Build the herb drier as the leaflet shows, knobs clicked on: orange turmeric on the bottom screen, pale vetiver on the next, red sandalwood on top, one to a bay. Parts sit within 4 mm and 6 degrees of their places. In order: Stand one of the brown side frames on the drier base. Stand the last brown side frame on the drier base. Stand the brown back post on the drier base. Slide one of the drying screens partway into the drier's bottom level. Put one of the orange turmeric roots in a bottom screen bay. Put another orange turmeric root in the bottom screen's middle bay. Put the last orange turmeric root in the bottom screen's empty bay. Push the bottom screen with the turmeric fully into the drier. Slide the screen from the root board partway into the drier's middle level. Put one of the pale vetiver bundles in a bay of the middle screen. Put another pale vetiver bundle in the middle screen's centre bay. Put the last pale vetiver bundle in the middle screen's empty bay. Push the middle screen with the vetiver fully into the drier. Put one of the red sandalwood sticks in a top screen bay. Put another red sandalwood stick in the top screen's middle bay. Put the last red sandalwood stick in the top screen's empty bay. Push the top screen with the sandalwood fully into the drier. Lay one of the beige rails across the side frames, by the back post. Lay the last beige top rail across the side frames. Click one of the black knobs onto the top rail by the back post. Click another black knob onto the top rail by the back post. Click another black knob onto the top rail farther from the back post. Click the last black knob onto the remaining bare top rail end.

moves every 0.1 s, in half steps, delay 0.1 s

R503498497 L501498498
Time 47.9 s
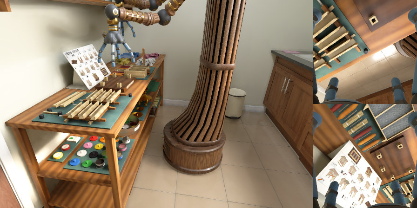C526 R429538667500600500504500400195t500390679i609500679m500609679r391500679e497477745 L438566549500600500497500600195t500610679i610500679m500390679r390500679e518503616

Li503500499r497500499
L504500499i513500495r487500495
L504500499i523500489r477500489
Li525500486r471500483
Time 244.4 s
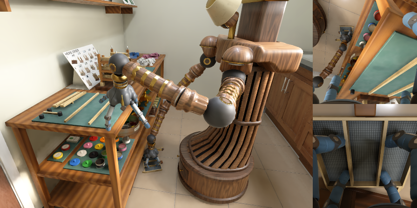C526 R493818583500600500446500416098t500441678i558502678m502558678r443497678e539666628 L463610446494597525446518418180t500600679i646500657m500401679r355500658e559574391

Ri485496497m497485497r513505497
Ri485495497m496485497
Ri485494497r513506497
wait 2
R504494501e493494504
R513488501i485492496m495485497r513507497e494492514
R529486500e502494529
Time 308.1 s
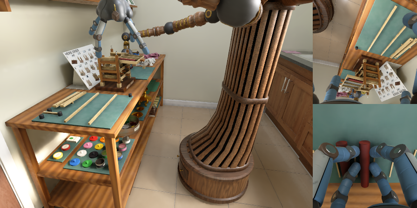C526 R432616703499600500418499443033t500473680i525500679m500526680r474499679e535526693 L463527445494597525446518418180t500600679i646500657m500401679r354500658e559492391

Rt500511494i489499494m499488494r512501494
Rm498490495r510501495
Ri492497496
Rt500509496m496492497
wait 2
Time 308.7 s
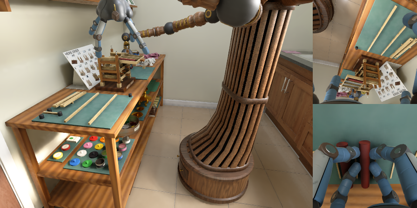C526 R432617704500600500418500443029t500474679i523501677m502523678r477499677e535526693 L463527446494597525446518418180t500600679i646500657m500401679r354500658e559492391

Ri492496497m495492497r509502497
hold
R501502498
R501490498
R503470497t500511495i492495496m495492496r508503496e497482503
R505438495e501466512
R509416487e509462516
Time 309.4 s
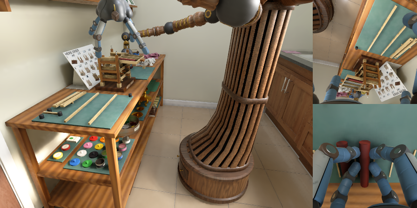C526 R432614703500600500418500443028t500475679i523502678m501523678r476498678e535524694 L463527446494597525446518418180t500600679i646500657m500401679r354500658e559492391

R523418463501500502500t500509495i492493496m495491495r510504495e524468527
R539432437e536476532
R548442425498502501500e533482528
R550446418498502501500e529486523
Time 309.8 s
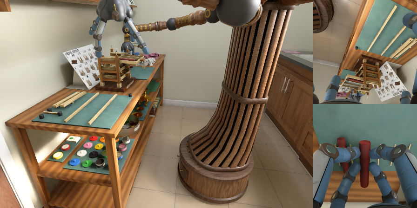C526 R437598695498600501418499443028t500475679i523501678m501523678r476498678e542517701 L463527446494597525446518418180t500600679i646500657m500401679r354500658e560492391

R549448416i492492496m494492496r510505496e521486517
R549450416e516486512
R549450416498502499500e508484508
R549448416e508486506
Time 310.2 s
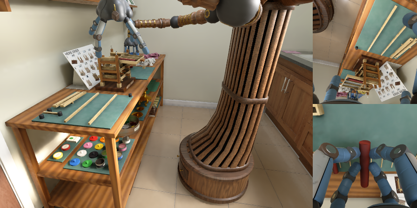C526 R447586677497600502417498444028t500475679i523501678m501523678r476499678e550513707 L463527446494597525446518418180t500600679i646500657m500401679r354500658e559492391

R549448416498500501500e503486503
R549448416e496486499
R550448418e491480498
R549450416498502499500
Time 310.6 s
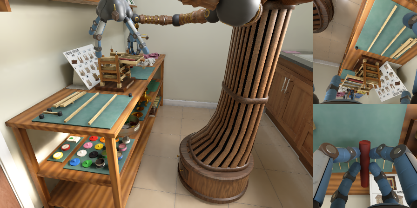C526 R458575659496600502417497444028t500475679i523501678m501523678r476499678e552509709 L463527446494597525446518418180t500600679i646500657m500401679r354500658e559492391

R549448416500502500500
R549448416m493492496r510506495
R544452413e471478485
R541458408498500499500e458478474
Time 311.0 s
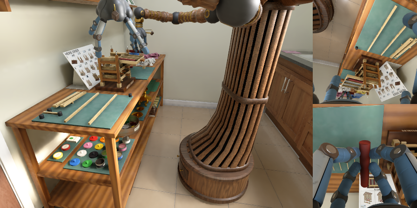C526 R468564641495600502416497445028t500475679i523501678m501523678r476499678e550505708 L463527446494597525446518418180t500600679i646500657m500401679r354500658e559492391

R531466402e447480467
R521476397
R510484393
R503492391498500501500e424494436
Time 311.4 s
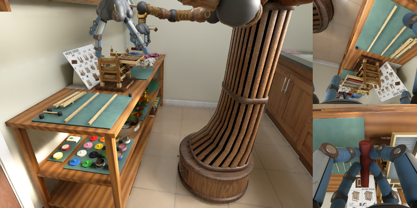C526 R475557619495600502416497445028t500475679i523501678m501523678r476499678e540500702 L463527446494597525446518418180t500600679i646500657m500401679r354500658e559492391

R497498393e424494430
R495500393e428500427
R492502396e431504422
R486506406e440500425
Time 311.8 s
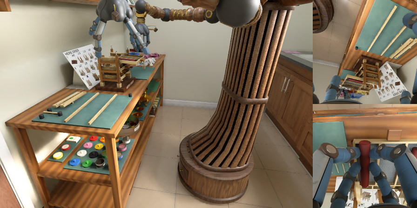C526 R474556595495600502416497445028t500475679i523501678m501523678r476499678e523499687 L463527445494597525446518418180t500600679i646500657m500401679r354500658e559492391

R467516441
R449520481
R452520507
R466514513
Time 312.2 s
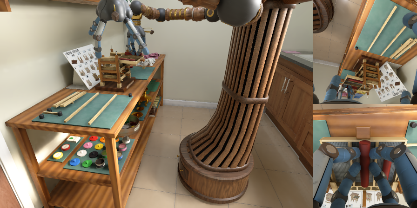C526 R467559581496600502416497445028t500475679i523501678m501523678r476499678e514500675 L463527445494597525446518418180t500600679i646500657m500401679r354500658e560492391

R484506511
R495500505
Rm493491496r510507495
hold
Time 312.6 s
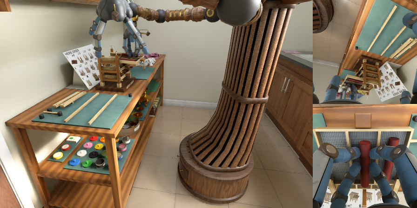C526 R461561583495600501416497445028t500475679i523501678m501523678r476499678e513501674 L463527446494597525446518418180t500600679i646500657m500401679r354500658e560492391

hold
hold
R503500503
R504500505
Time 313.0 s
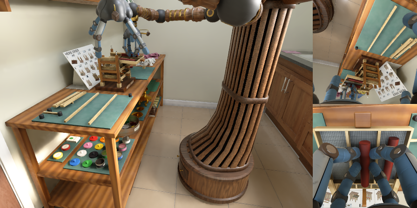C526 R461561583495600501416496445029t500476678i523501678m501524678r476499678e513501674 L463527445494597525446518418180t500600679i646500657m500401679r354500658e560492391

hold
hold
hold
R503508503
R501516504
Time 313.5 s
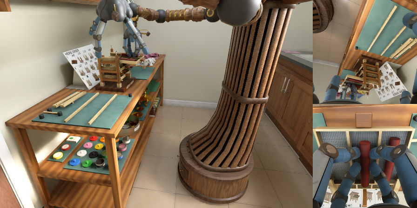C526 R462562583495600501416496445029t500476678i523501678m501524678r476499678e514501675 L463527445494597525446518418180t500600679i646500657m500401679r354500658e560492391

R499520504m492490495
R499518504
R501510504
hold
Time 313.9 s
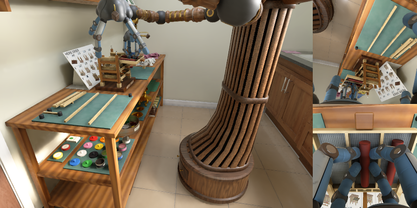C526 R461566583495600501416496445029t500476678i523501678m501524678r476499678e514504675 L463527445494597525446518418180t500600679i646500657m500401679r354500658e560492391

hold
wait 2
Rt500504498i496496498m496495497r505504497
Rt500501500i499500500m500499500r501500500
Rt500499500i501500500m500501500r499500500
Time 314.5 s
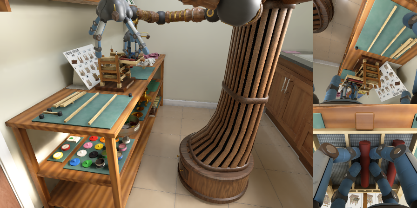C526 R461566584495600501416496445029t500475678i523502678m501524678r476499678e514504675 L463527445494597525446518418180t500600679i646500657m500401679r354500658e560492391

Rt500498500i502499500m500502500r498500500
Rt500498500i502499500m499502500r498501500
Rt500498500i502499500m499503500r497501500
Rt500498500i502499500
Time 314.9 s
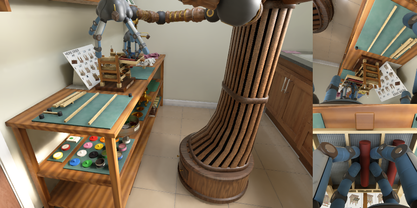C526 R461566584495600501416496445032t500473679i525502678m502525678r475499678e514504675 L463527445494597525446518418180t500600679i646500657m500401679r354500658e560492391

Ri502499500m499503500
R502496501t500498500i503499500r498501500
R502494501t500498500r499500500
R505486503
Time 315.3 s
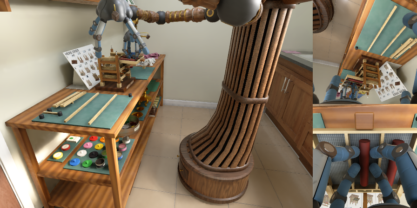C526 R461566583495600501416496445035t500472678i526501678m500527678r473500678e514504675 L463527445494597525446518418180t500600679i646500657m500401679r354500658e560492391

R507474502
R512458505
R520442513i500500501e505466509
R527448538i501499501r499500501
